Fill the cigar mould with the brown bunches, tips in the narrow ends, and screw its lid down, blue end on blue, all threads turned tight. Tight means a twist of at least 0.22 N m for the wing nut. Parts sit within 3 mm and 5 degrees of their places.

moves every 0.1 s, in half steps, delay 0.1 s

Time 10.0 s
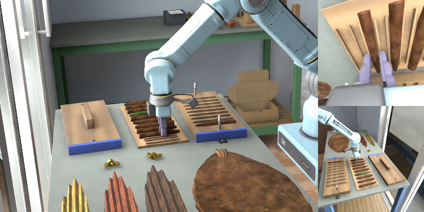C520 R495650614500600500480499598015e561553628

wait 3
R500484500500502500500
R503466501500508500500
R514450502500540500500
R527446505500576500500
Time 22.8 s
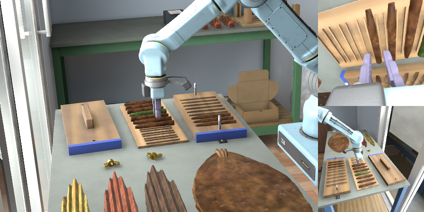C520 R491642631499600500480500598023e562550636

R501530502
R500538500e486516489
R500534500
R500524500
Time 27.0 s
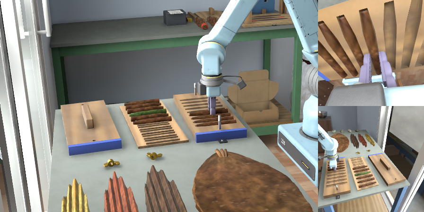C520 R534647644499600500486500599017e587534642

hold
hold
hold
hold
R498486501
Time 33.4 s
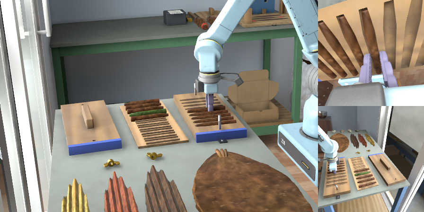C520 R533647652499600500486500599018e586534646

hold
hold
hold
hold
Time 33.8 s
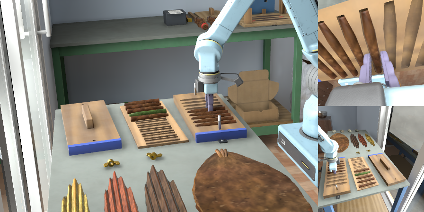C520 R533647652499600500486500599018e586534646

R500486500
R493472499500500500505
R462468498500498500500
R429476494500496500500
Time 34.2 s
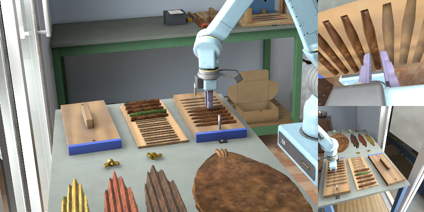C520 R530643652499600500485500599023e587534646

R408490493
R402500494500496500500e433534485
R400504495
R401504492500496500500
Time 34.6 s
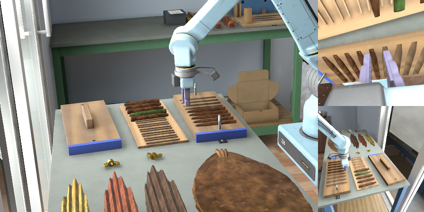C520 R509642650500600501483499598023e574541643

R402504494
R409504495499498503500
R429502496499496503500
R454502497
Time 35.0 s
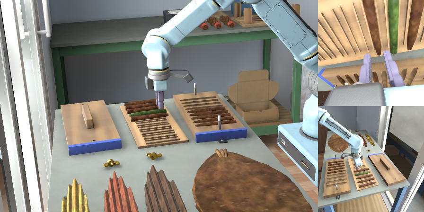C520 R490642649499600500480499598023e561550643

R479500499
hold
hold
hold
R500516500
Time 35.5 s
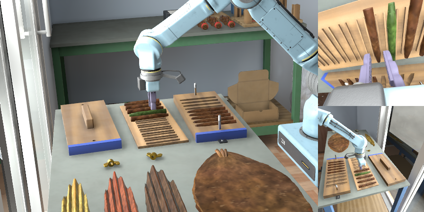C520 R488642649499600500480499598023e559552643

R500530500
R500536500
R500532500
R499524503
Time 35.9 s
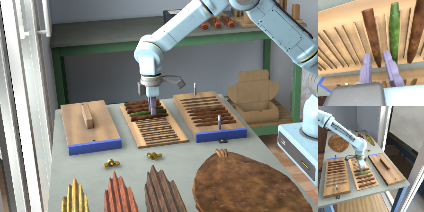C520 R488648649499600500480499598023e556554643

R499512503
R499502503
hold
R500500500502500499490
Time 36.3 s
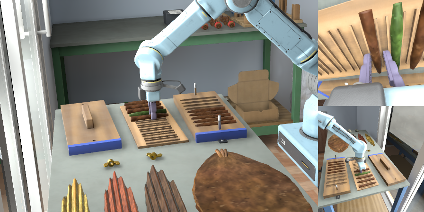C520 R487650650499600500480499598023e556555643

R500500500
R500500500500500500500
hold
R500500500500500500495
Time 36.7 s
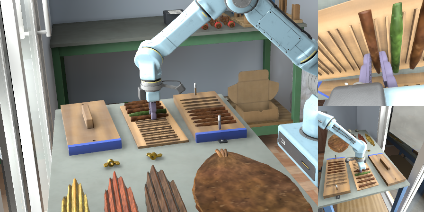C520 R487650650499600501480499598015e556555643

hold
hold
R500484500500502500507
R503466501500510500500
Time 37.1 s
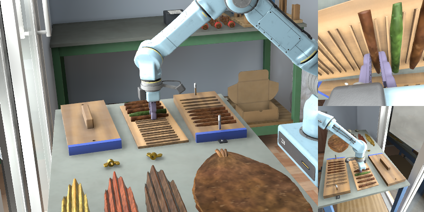C520 R487649649499600501480499598015e556554643

R518450500500540500500
R531446501500574500500
R539446503500594500500
R540452505500602500500
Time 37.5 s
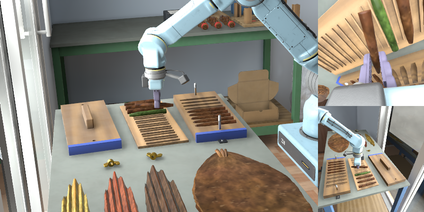C520 R493638650499600501527499596015e564548639

R538462506500604500500
R537474507499602498500
R534486510499602498500
R535494512500604500500
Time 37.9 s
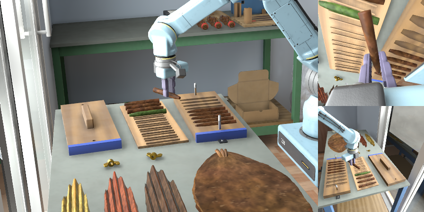C520 R501632652499600501587501549015e572543634

R536500514500604500500
R535500517500602500500e518498467
R537500518500604500500
R537500518500602500500
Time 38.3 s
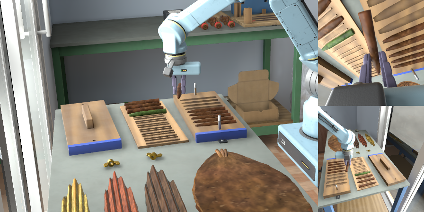C520 R509632655499600501597502474015e576542627

R541500520499604498500
R543504521499602498500
R551518522500600500500
R553530523502594499500
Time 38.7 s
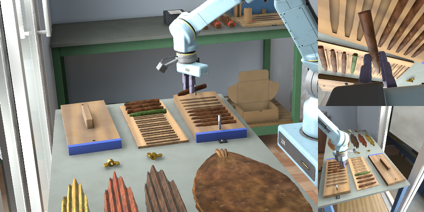C520 R519633659499600501550501414015e579542621

R544532519502570499500
R532528511500546500500
R518516505500522500500
R505506502
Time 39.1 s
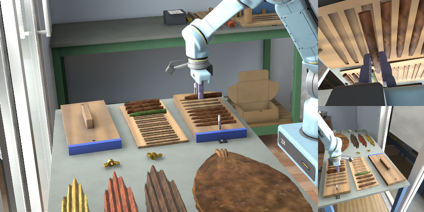C520 R526639662499600501515501401015e579544616

R500500500500500500500
hold
R500502500
R500516500
R502530499
